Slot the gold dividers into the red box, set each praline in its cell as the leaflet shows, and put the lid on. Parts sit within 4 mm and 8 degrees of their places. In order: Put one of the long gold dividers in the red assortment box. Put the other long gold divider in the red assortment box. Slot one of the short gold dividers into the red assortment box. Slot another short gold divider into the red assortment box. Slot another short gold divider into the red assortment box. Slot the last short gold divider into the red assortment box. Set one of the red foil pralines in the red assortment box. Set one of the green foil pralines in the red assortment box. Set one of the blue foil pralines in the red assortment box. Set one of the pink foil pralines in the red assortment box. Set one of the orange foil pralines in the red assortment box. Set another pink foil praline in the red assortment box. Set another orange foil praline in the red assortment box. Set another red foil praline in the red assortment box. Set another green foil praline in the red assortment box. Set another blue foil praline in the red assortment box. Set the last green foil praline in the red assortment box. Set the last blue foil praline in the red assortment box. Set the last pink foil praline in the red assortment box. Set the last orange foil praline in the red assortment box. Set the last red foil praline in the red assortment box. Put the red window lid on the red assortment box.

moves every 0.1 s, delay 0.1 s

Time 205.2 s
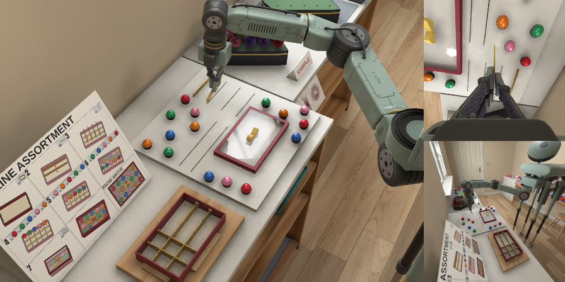C549 R501766544500600501406499534001e589718530

R492500450499481500500e496500499
R492500451499481500500e494499498
R492500450499481500500e491499497
R492501451500481500500e487500496
R492500451500481500500e485500495
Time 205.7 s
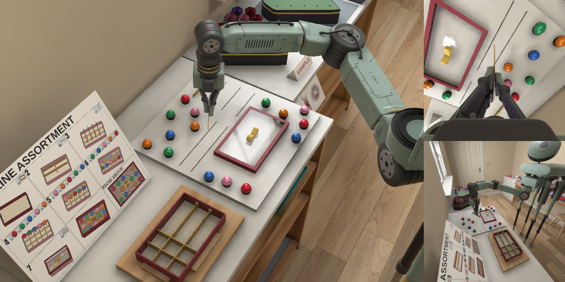C549 R497765518500600500400500500001e586718529

R493500450499481500500e483500494
R493500449499481500500e480499492
R492500450500481500500e479500491
R492500451500481500500e476500489
R492500450499481500500e475501488
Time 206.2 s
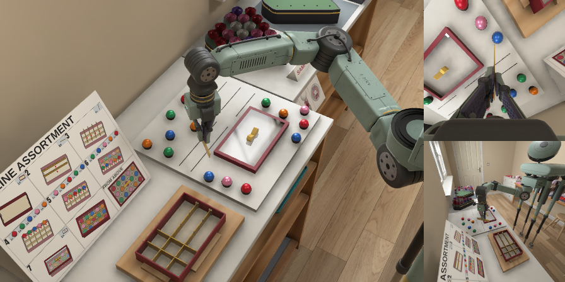C549 R492765490500600501407500464001e576718525

R493500451499482500500e476499487
R493500450499481500500
R493500451500481500500
R492500450500481500500
R492500450500481500500e472498478
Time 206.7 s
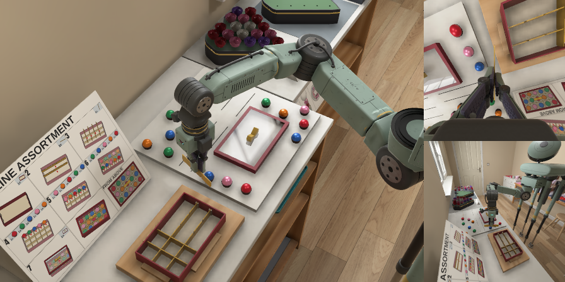C549 R488765464500600500425500434001e562718517

R492500449499482500500e471498475
R492501449499485500500e472500474
R493502451500489500500e473499472
R494504458500493501500e478499475
R495506466
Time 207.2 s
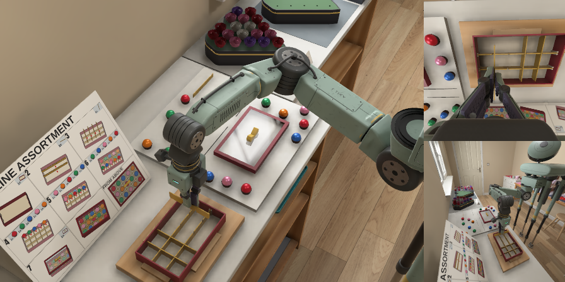C549 R484766437501600500446501416001e546717503

R497508481
R498509491
R499508498
R500506500
hold
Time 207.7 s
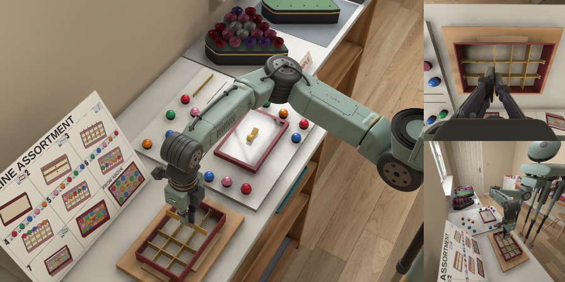C549 R483770429500600500447500415001e541719497

hold
R500500500
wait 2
R500501500
R500503500
R500505500
R500505500
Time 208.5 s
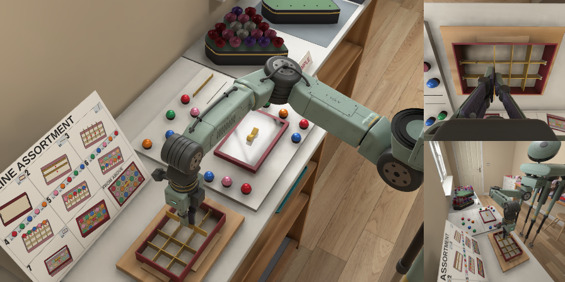C549 R483771429500600500447500415001e541720498

R500505500
R500505500
R500505500
R500506500
R500506500
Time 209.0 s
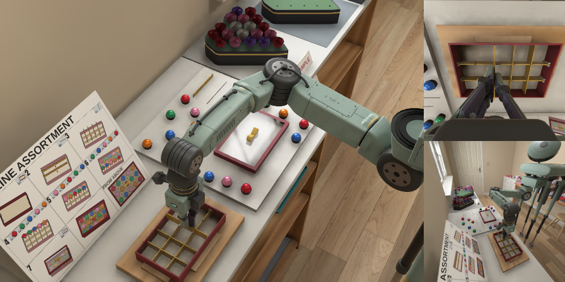C549 R483774429500600500447500415001e541722498

R500505500
R500505500
R501506500
R500506500
R500505500
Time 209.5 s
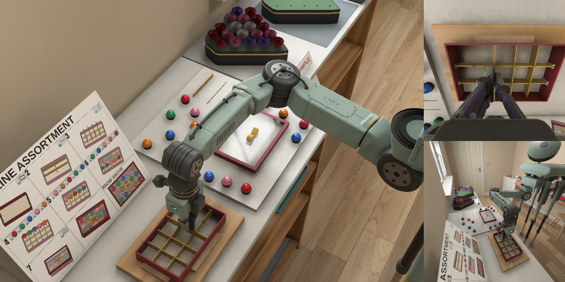C549 R483777429500600500447500415001e541723498

R500503500
hold
hold
R500500500500500500510
R500500500500500500508
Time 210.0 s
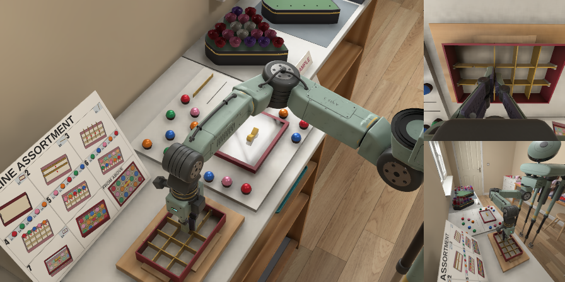C549 R483778429500600500447500415002e541724498

hold
hold
R500500501
R500495501e500493499
R500488501
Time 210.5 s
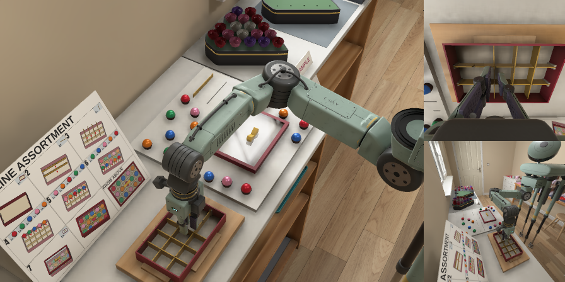C549 R483778429500600500447500415014e541724498

R500484506
R501485514
R502489527500502499500
R503492539500506499500e519496521
R503495547500511500500e524497525
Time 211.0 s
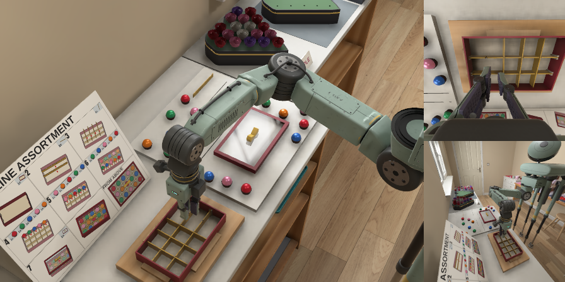C549 R483771438500600500445500417014e544721502

R504497550500514500500e526498525
R504499551500517500500e527498524
R504500550500518500500
R503500549500519500500
R503500549501519500500
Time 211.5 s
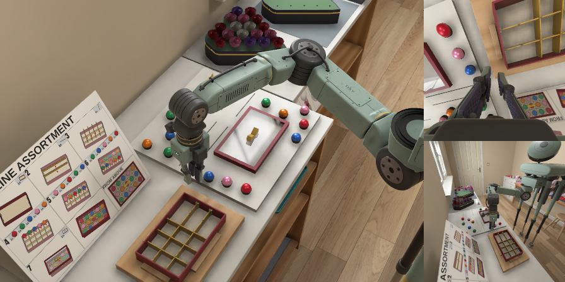C549 R486770464500600499423499436014e558720515

R503500550501519500500e523499515
R504500549500519500500e522497513
R504500550500519500500e522497512
R504500549500518500500
R503500548501518499500
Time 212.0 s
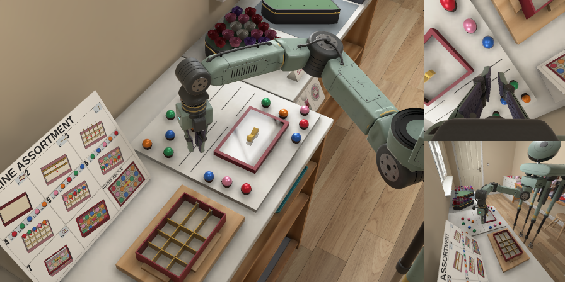C549 R488770491499600499406499467014e571720523

R503501549501518499500
R504501549501518500500e514498506
R504500549500519500500e513497505
R504499550500519500500e511499504
R503500549501518500500e508501503
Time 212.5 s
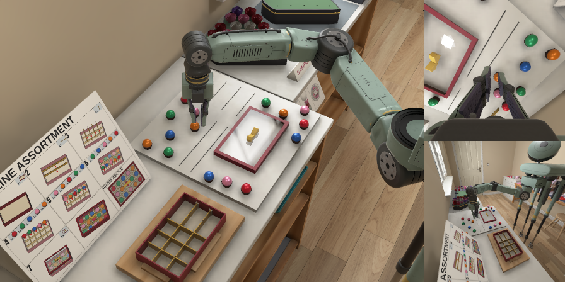C549 R490770517500600499400500501014e578720526

R504500550501519500500e505500502
R504500547501518500500e502498500
R503500549501518500500e499500499
R503500549501518501500e495499499
R503501550501517501500
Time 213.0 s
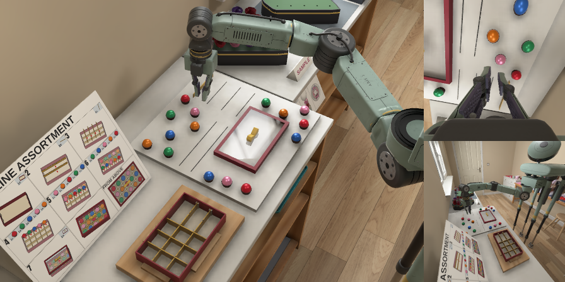C549 R492770544500600499406501534014e580720527

R504502551501515500500
R503504546501510500500
R502507538501505500500
R501509527501502500500
R500511516
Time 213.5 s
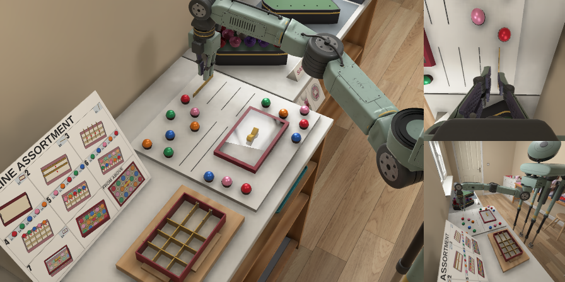C549 R494772568500600499415501553014e572722524

R499510507
R499506501
R499502500
hold
hold
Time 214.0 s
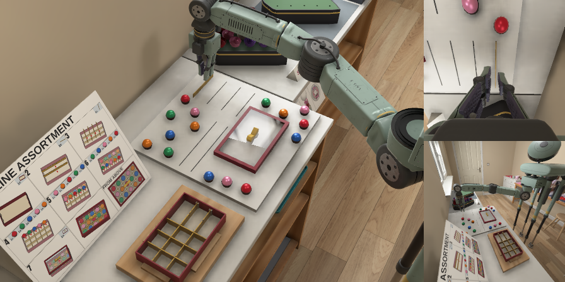C549 R494776571500600500415500553014e570724523

hold
R498506499
R496512498
R496518498
R498519499
R499515500
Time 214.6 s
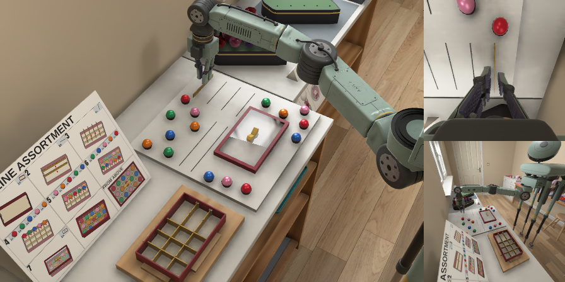C549 R492780570500600500415500553014e569726523

R500509500e501501501
R500504500
hold
hold
R500501500500500500486
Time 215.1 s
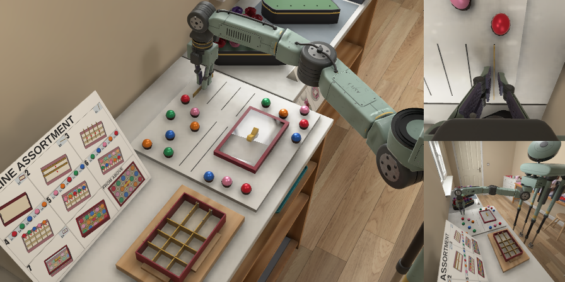C549 R492785570500600500415500553014e569728523

hold
R500500500
hold
hold
hold
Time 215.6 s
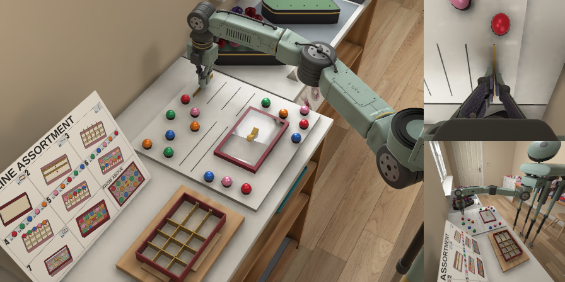C549 R492785570500600500415500553002e569728523

hold
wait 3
R500497500
R500491500
R500483499
R500476497
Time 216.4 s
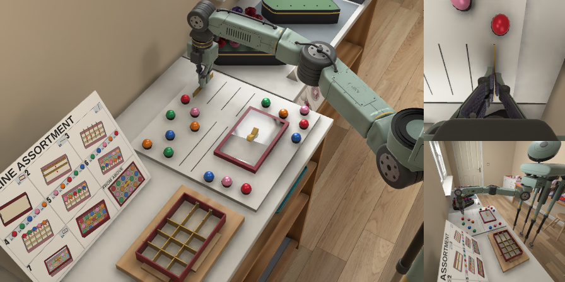C549 R492783570500600500415500553001e569727523

R500473493500498500500
R500475489500497500500
R499479484500496500500
R499482479499494500500e510488503
R500486472499491500500
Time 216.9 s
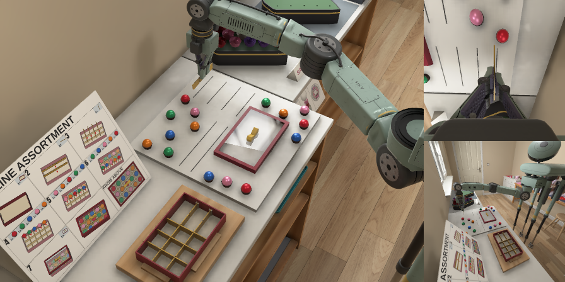C549 R492771565500600501413500549001e571721523

R500489467499489500500
R499494462499486500500
R498497457499484499500
R498499453500482499500e508496502
R499500452499481500500
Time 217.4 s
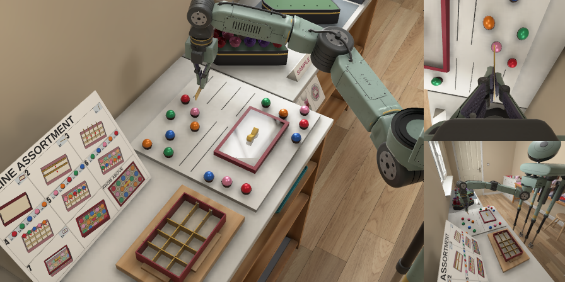C549 R491765547500600500404500528001e579719526

R499500451499481500500
R498501451499481500500
R498501449499481499500e496498498
R499500450499481499500
R498500450499480500500
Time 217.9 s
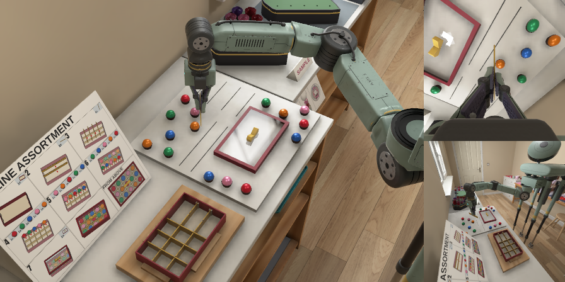C549 R491765521500600500400500494001e580718527

R498501451499481500500
R498500451499481500500e486499494
R499500451500481500500e486497493
R499500450500481500500e482498491
R498500450499481500500e481499490
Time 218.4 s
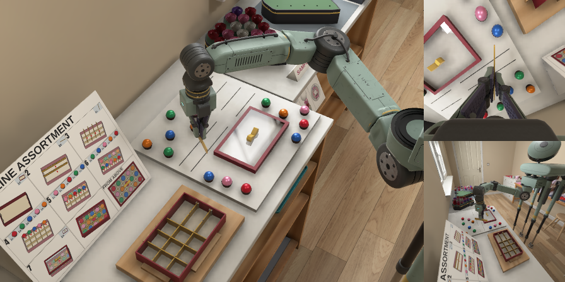C549 R490765494500600500409500458001e574718524

R498500450499481500500
R499500451500481500500
R499500451500481500500
R499500449499481499500e475500483
R498501450499483499500e475498481
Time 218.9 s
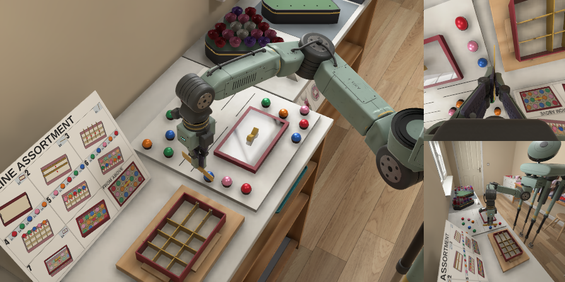C549 R489765467500600501430500429001e563718518

R498501448499486500500e475497479
R499503453500491501500
R499505461500495501500
R499507474
R500509486
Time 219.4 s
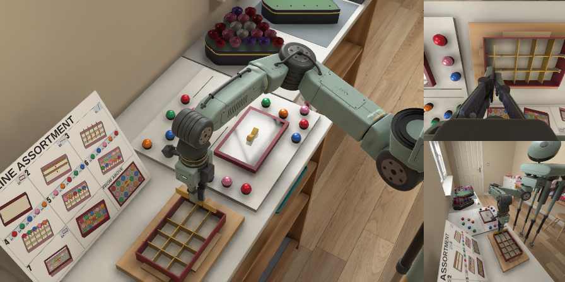C549 R488767441500600501447500415001e550717507

R500509495
R500507499
R500504500
hold
hold
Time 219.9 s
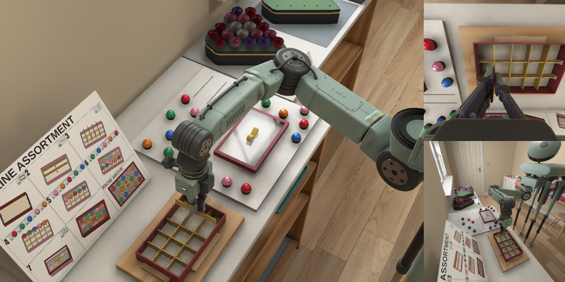C549 R488771438500600500447500415001e548720505

hold
R500501500
R500502500
R500504500
R501505500
R501505500
R500505500
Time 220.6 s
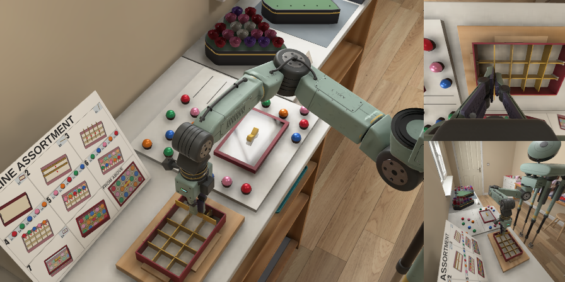C549 R488772438500600500447500415001e548721506

R500506500
R500506500e500500500
R500506500e500500500
R500505500e500501500
R500505500
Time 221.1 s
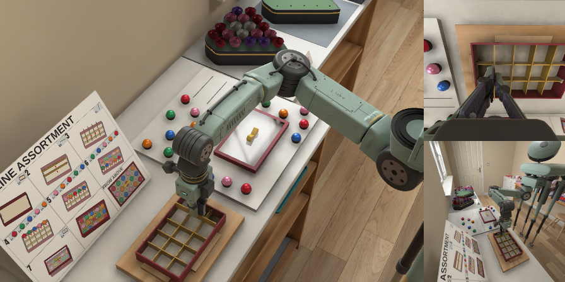C549 R488775438500600500447500415001e548721506

R500505500
R500506500
R500506500
R500504500
R500502500
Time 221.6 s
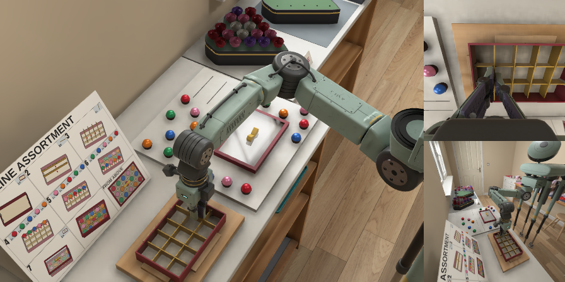C549 R488778438500600500447500415001e548723506

hold
hold
R500500500500500500526
hold
hold
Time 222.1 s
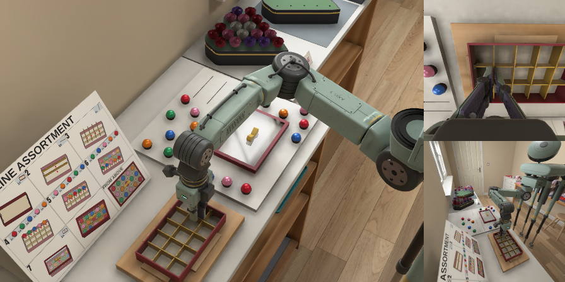C549 R488778438499600500447500415008e548723506

hold
hold
hold
hold
R500498501
